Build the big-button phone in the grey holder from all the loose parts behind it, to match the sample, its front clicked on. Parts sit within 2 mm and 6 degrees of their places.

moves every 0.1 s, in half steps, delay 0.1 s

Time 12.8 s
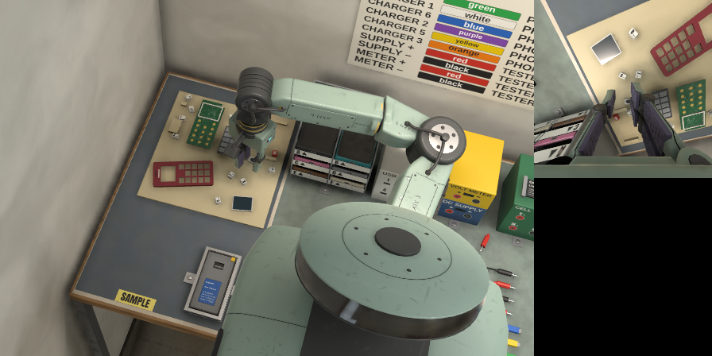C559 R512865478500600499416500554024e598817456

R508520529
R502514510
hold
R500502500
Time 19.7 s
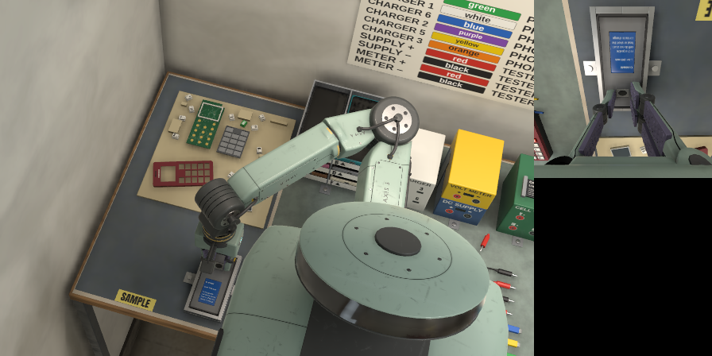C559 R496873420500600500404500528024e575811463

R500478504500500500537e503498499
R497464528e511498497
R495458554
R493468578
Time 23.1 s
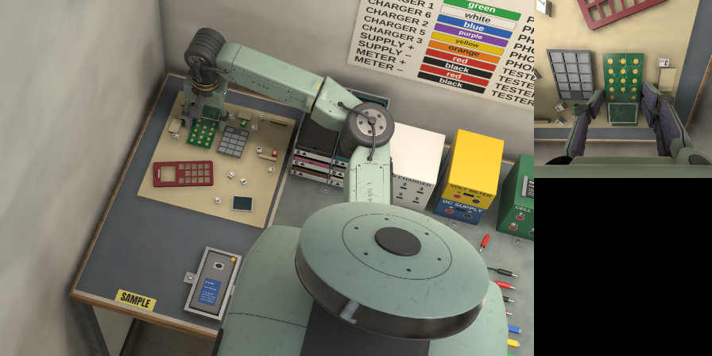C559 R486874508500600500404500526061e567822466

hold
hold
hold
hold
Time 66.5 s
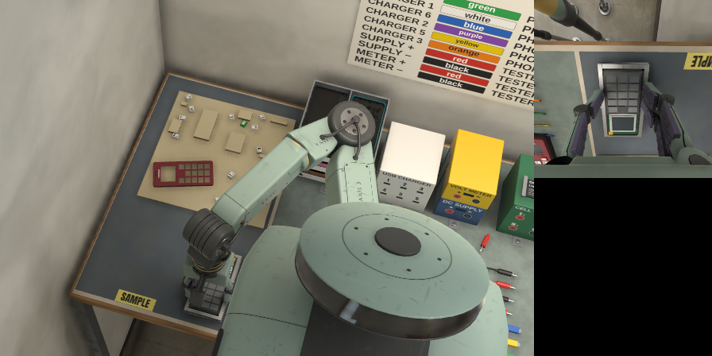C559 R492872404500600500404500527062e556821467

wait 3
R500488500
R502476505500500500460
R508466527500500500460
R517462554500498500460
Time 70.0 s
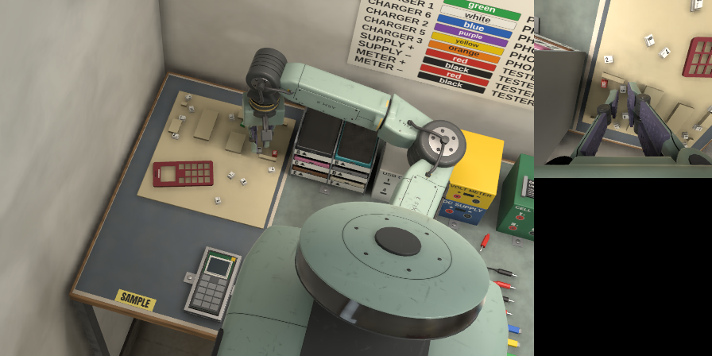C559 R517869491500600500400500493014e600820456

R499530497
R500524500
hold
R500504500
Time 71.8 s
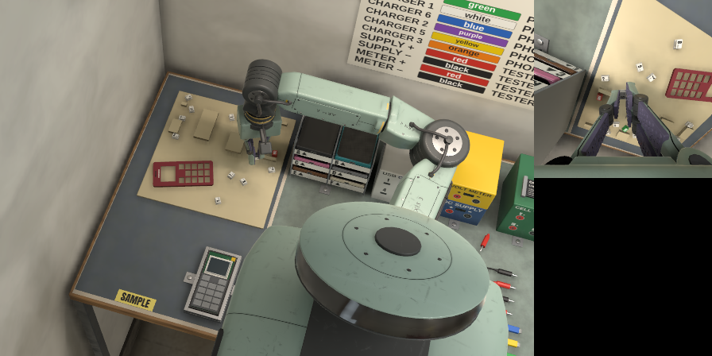C559 R514864478500600501402500479009e600818456

R472496393498448499500
R472500389498446499500
R472500393498448499500
R472502390497446501500
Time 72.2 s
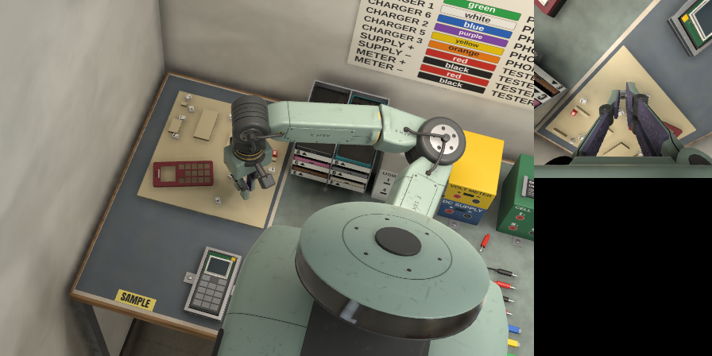C559 R509863456500600501417501445009e598817457

R471502392497446501500
R472502393497448501500
R472500390498448499500
R472500393500448500500
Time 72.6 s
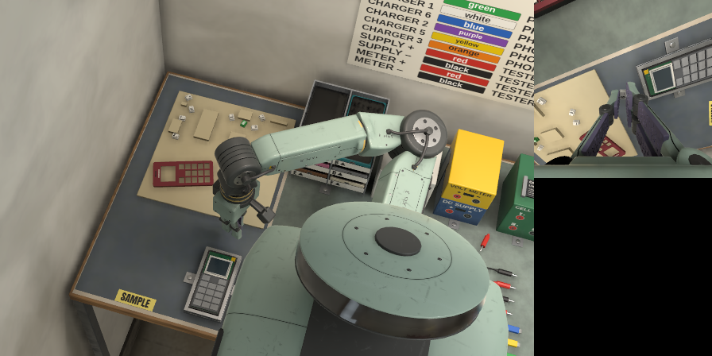C559 R503863433500600501444501417009e589817460

R471504392497450501500
R473510396497466501500
R475516401497480501500
R482524427
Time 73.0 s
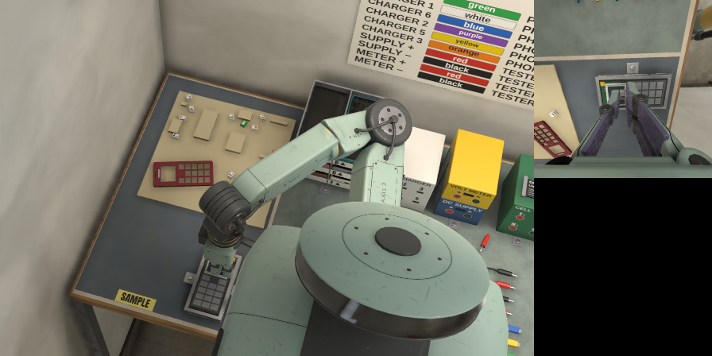C559 R498865411500600501471501404009e572814464

R489530460498498499500
R495524484
R498514495
R500506500499500502500
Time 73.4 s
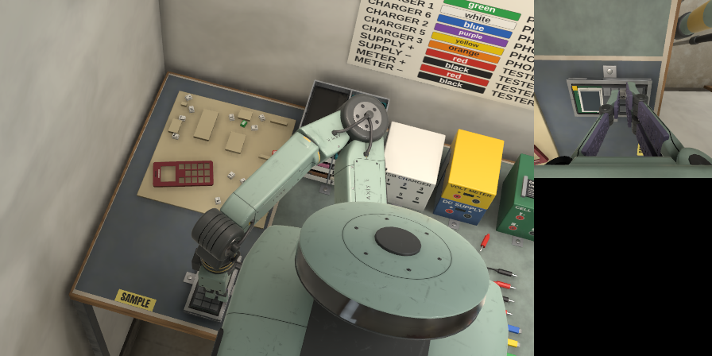C559 R496870403501600500473501404009e561813465

hold
hold
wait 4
R500502500
R500504500
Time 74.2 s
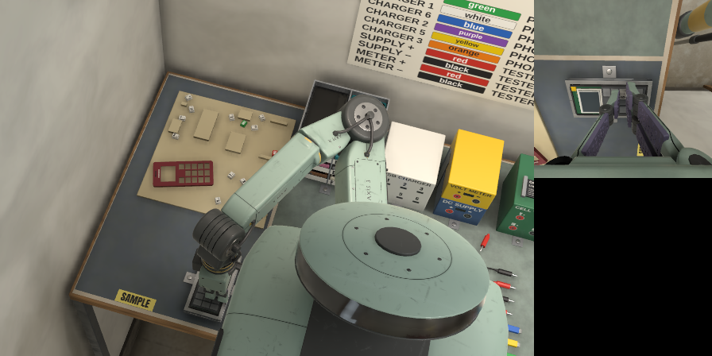C559 R496870403500600500473500404009e561814465

R500504500
hold
R500502500
R500502500500500500504
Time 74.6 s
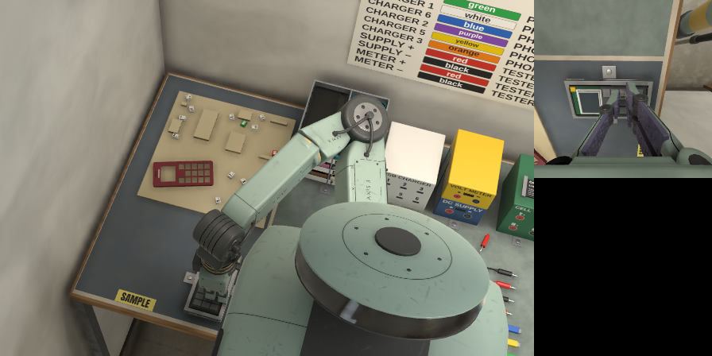C559 R496871403500600500473500404009e561814465

hold
hold
hold
hold
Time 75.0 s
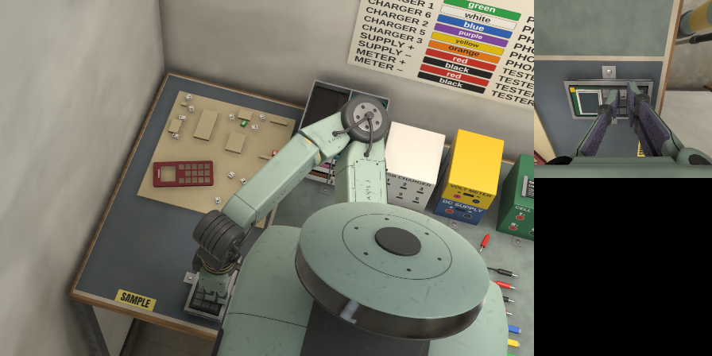C559 R496871403500600500473500404014e561814465

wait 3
R499486502
R498474508
R495466536500504500500
R491468570500510500500
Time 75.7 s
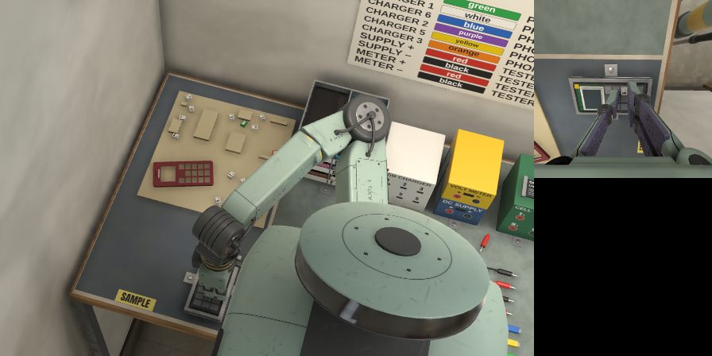C559 R496868404500600500473500404014e562813465

R486478596500530500500
R484488609500552500500
R483494615500568500500
R483498615503574499500
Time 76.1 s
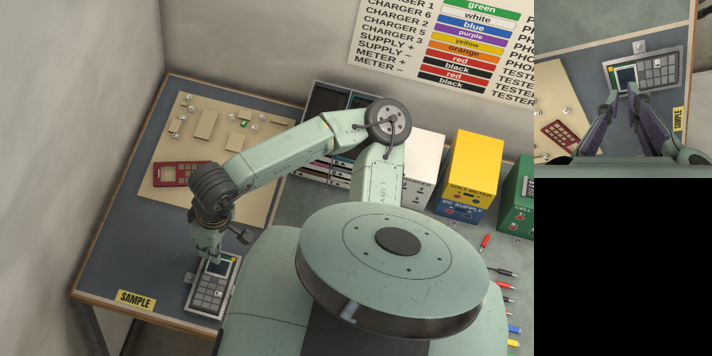C559 R492863427500600499443499418013e574813464

R484500618503578499500
R485502616502580501500
R484500618502582501500
R482500617502580501500
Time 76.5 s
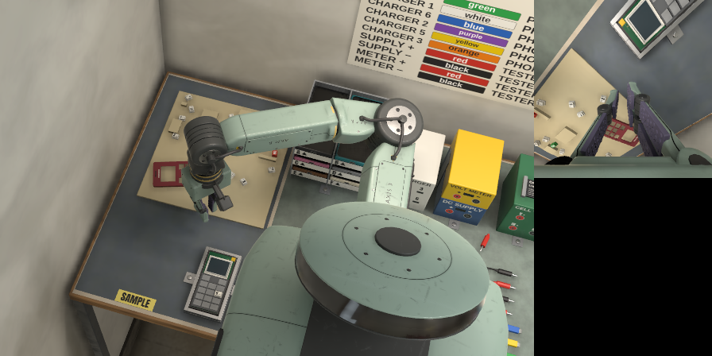C559 R489863449500600499410500456013e577812463

R481500614503578499500
R483502615503578499500
R482500617502580501500
R483500615502580501500
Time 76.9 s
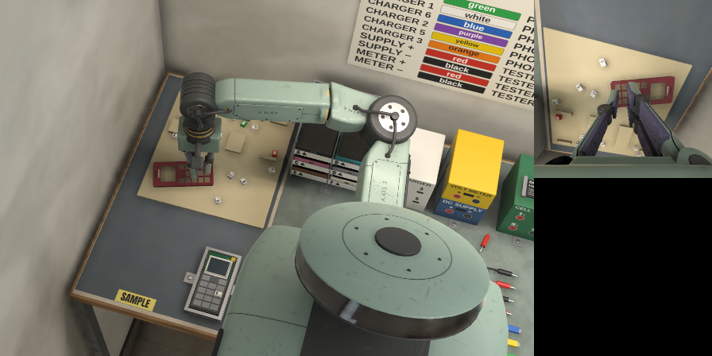C559 R485863473501600499401501511013e575809463

R482500617503580499500
R482502617503580499500
R480502616504578500500
R482502617504574502500
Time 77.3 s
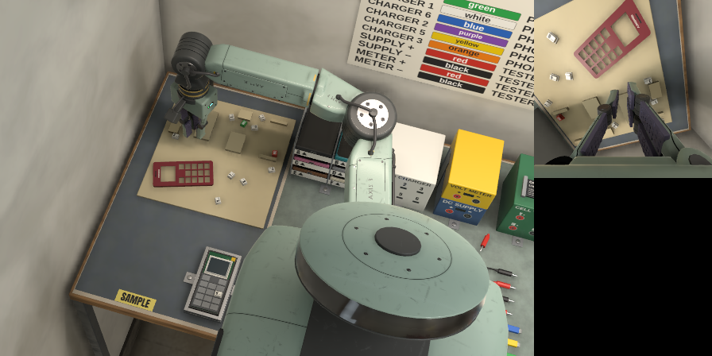C559 R481863497501600499423501563013e566809464

R481504614504552502500
R481510610503530499500
R483520588503514499500
R488526562
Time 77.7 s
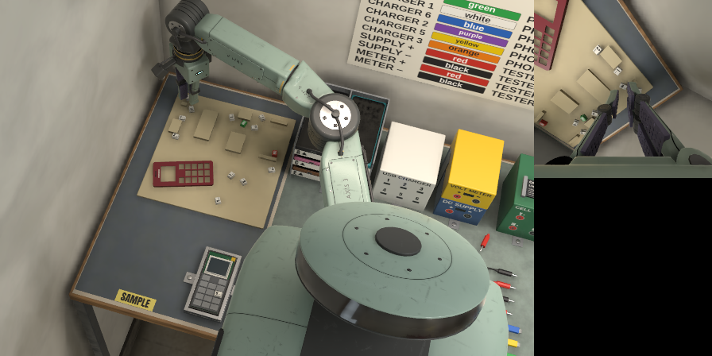C559 R477865522500600498448502585013e545813464

R493522535
R494514515
hold
R497502501
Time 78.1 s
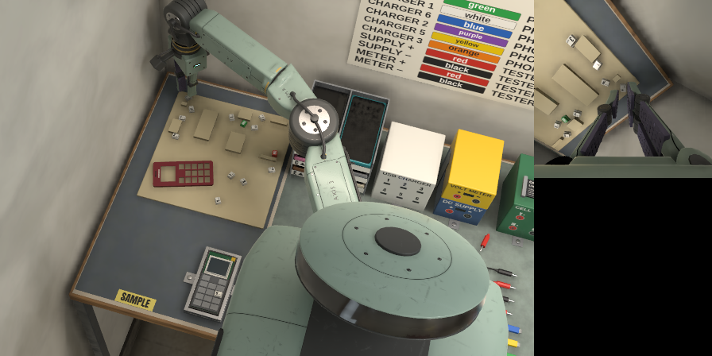C559 R476869527500600499448501586013e540816464

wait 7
R498500499
hold
hold
hold
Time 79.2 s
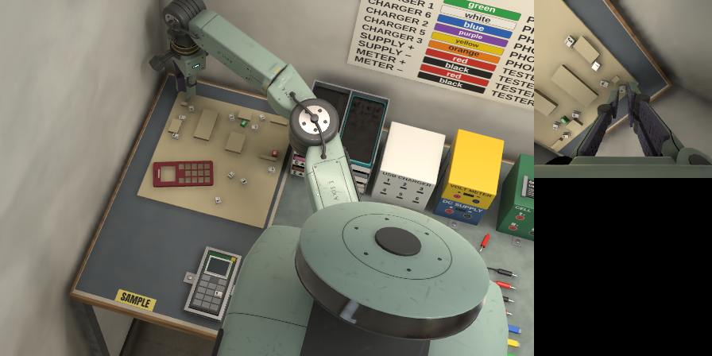C559 R475869527500600500448500585013e540816464

R501514498
R499528497500498500500
R500532500
R500524500
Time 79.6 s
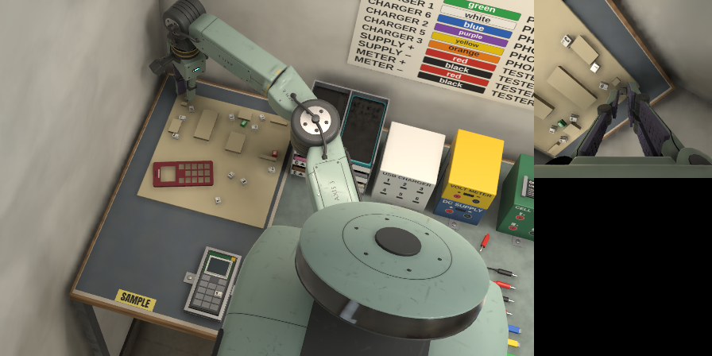C559 R475872526500600500447500585013e541817464

R500512500
hold
hold
R500500500500500500495
hold
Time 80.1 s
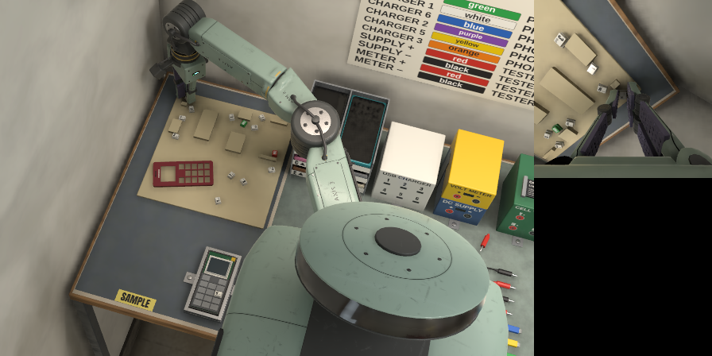C559 R475875526500600500447500585013e541819465

hold
hold
hold
R500500500500500500497
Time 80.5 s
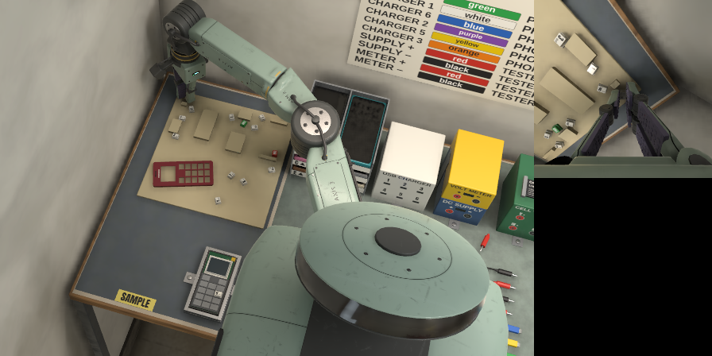C559 R475875526500600500447500585009e541819465

R500500500500500500507
hold
hold
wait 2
R501488498
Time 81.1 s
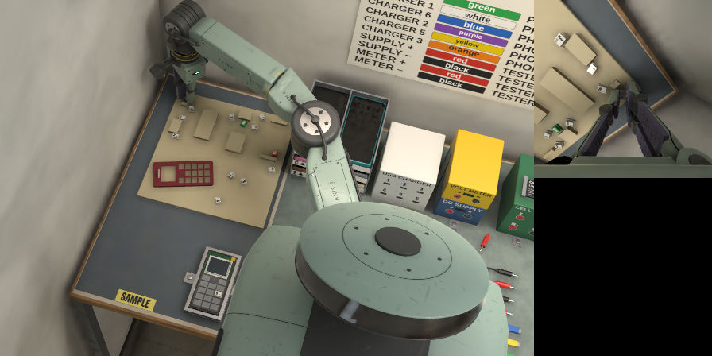C559 R475875526500600500447500585009e541819465

R501474494
R502456474500498500500
R503450447500492500500
R504458419500474500500
